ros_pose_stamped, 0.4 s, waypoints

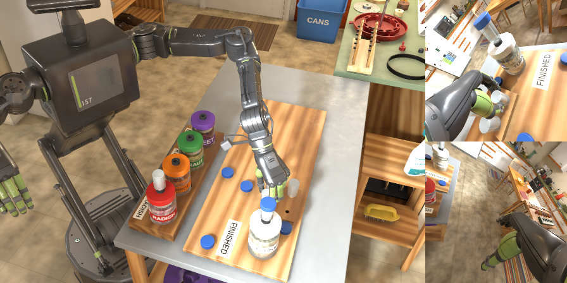R 359 -352 281, 0 0 -100, 100 0 0, 96, tips 15 -12 123, 21 106 124, 4 106 125, -13 107 122, -28 104 102. L 635 200 82, 0 0 -100, -98 18 0, 25, tips 15 -25 124, 24 -65 125, 6 -66 125, -10 -40 63, -21 -39 57. Base. Camera 1112 -414 991, -56 48 -68, 65 76 0
right_pose: {position: {x: 0.3594, y: -0.3516, z: 0.2808}, orientation: {x: -0.707, y: -0.707, z: 0.000, w: 0.001}}
right_gripper: {position: 0.0960}
right_thumb: {thumb_x: 0.0149, thumb_y: -0.0120, thumb_z: 0.1231}
right_index: {index_x: 0.0211, index_y: 0.1056, index_z: 0.1242}
right_middle: {middle_x: 0.0039, middle_y: 0.1063, middle_z: 0.1253}
right_ring: {ring_x: -0.0125, ring_y: 0.1067, ring_z: 0.1216}
right_little: {little_x: -0.0282, little_y: 0.1044, little_z: 0.1022}
left_pose: {position: {x: 0.6349, y: 0.1995, z: 0.0824}, orientation: {x: -0.641, y: 0.767, z: 0.000, w: 0.003}}
left_gripper: {position: 0.0253}
left_thumb: {thumb_x: 0.0150, thumb_y: -0.0250, thumb_z: 0.1240}
left_index: {index_x: 0.0237, index_y: -0.0650, index_z: 0.1252}
left_middle: {middle_x: 0.0063, middle_y: -0.0656, middle_z: 0.1249}
left_ring: {ring_x: -0.0096, ring_y: -0.0401, ring_z: 0.0630}
left_little: {little_x: -0.0208, little_y: -0.0389, little_z: 0.0568}
base: {forward: 0.0000, left: 0.0000, turn_left: 0.000}

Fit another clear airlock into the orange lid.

right_pose: {position: {x: 0.3593, y: -0.3516, z: 0.2808}, orientation: {x: -0.707, y: -0.707, z: 0.000, w: 0.001}}
left_pose: {position: {x: 0.6294, y: 0.1955, z: 0.1201}, orientation: {x: -0.641, y: 0.768, z: 0.000, w: 0.003}}
left_gripper: {position: 0.0101}
left_thumb: {thumb_x: 0.0161, thumb_y: -0.0409, thumb_z: 0.1200}
left_index: {index_x: 0.0225, index_y: -0.0551, index_z: 0.1222}
left_middle: {middle_x: 0.0062, middle_y: -0.0576, middle_z: 0.1220}
left_ring: {ring_x: -0.0095, ring_y: -0.0400, ring_z: 0.0581}
left_little: {little_x: -0.0206, little_y: -0.0393, little_z: 0.0530}
base: {forward: -0.0001, left: -0.0001, turn_left: 0.000}
